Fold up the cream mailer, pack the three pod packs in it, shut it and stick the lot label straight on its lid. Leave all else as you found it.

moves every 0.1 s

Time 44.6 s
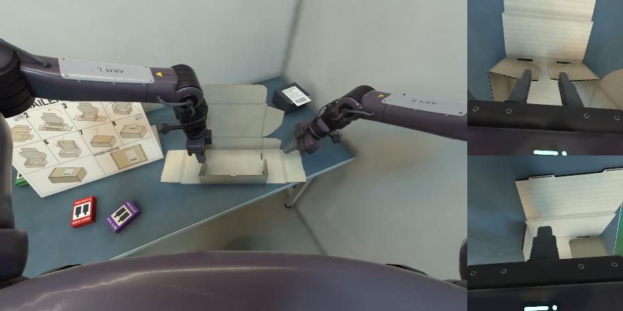C556 R555647357445583501499500400000e612551292 L476639345501600501501499600041e419537309 E500556

R500501553500500503500
R474502537
R459502512
R473502485
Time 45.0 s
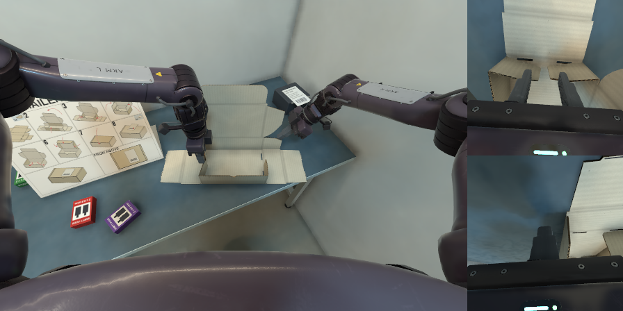C556 R548648371442582501499500400000e599555301 L477639344501600501501499600040e419537308 E500556

R494502465
R495503460504503499500e534494474
R484504464507505497500e528497476
R472504472510506493500
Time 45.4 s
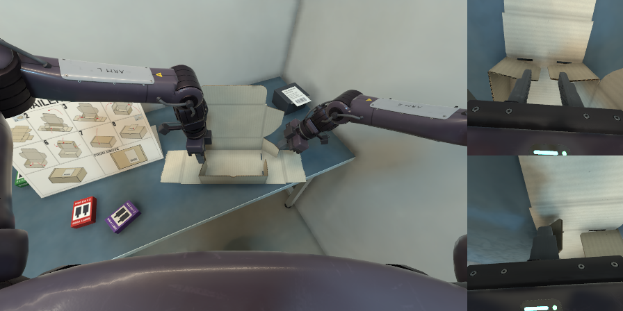C556 R543649356445583508495506400000e611554292 L476639345501600501501499600040e419537309 E500556

R464503482512507489500
R460501496514508486500
R461500507515508485500
R468499517512505488500
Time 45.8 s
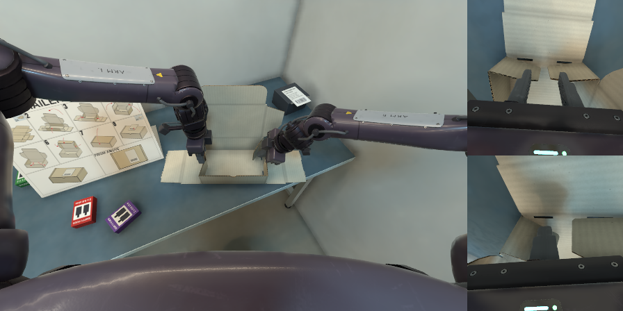C556 R527650353464588532486529405000e608555296 L477639345501600501501499600041e419537309 E500556

R477500521507502492500e470499522
R488500515503501496500e480498513
Re493499504
R499500501
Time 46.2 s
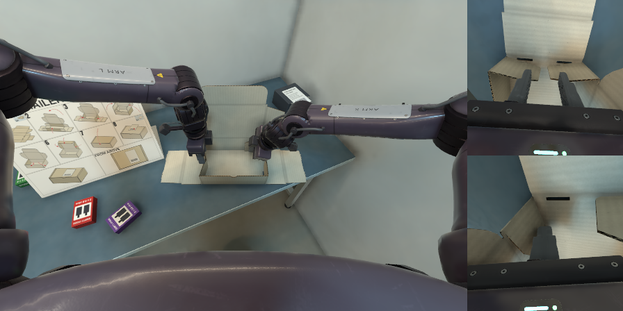C556 R521650359472588538487536407000e600555301 L477640345501600501502499600041e420537309 E500556

hold
R500501499500500499540
R507500488498499499540
R518499477496500500540
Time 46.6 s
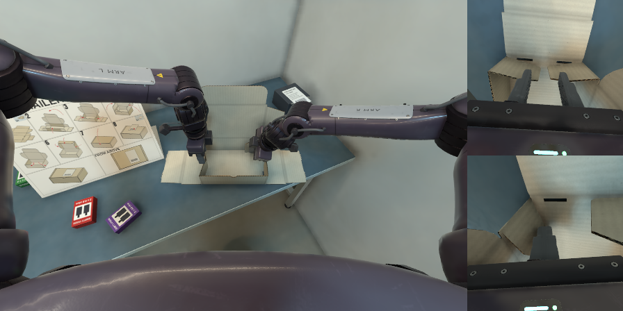C556 R523650356472589537488535407000e602554300 L477640345501600501502499600040e420537309 E500556

R537496480492506499540
R552492488489513497540e523487482
R553488492489523496536
R548486495492531495500
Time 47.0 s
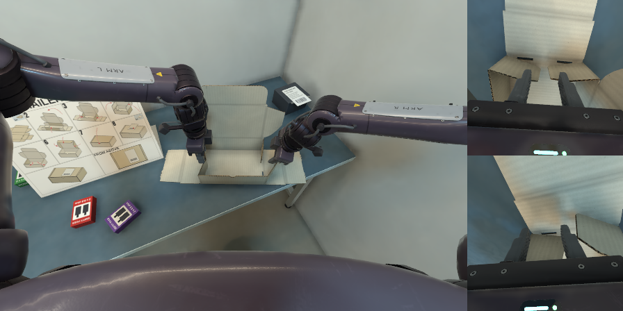C556 R543646349481594529469523408053e611549292 L477639345501600501502499600041e419537309 E500556

R543487500497535494500
R539489504501536493500
R536492506503535491500e493495507
R533494508505535490500e486493513
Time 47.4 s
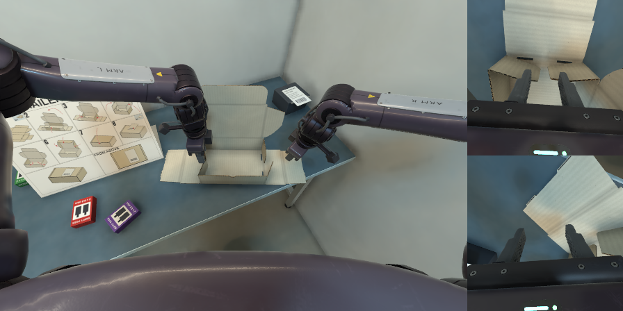C556 R561641350507594532429527435060e613547291 L477639345501600501502499600041e419537309 E500556

R531494509507535490500
R530496507507534490500e479497518
R530500506507534490500e471489522
R528503507507532491500e469491522
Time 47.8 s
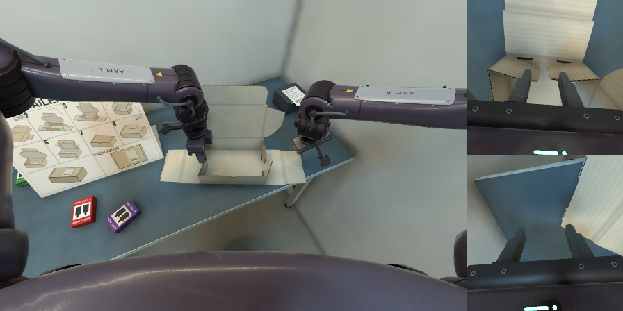C556 R575640352537588530411543483060e604544298 L477639345501600501502499600041e419537309 E500556

R517510505505520494500e477501516
R505516501501508497500
R501511500500502499500
R499504500
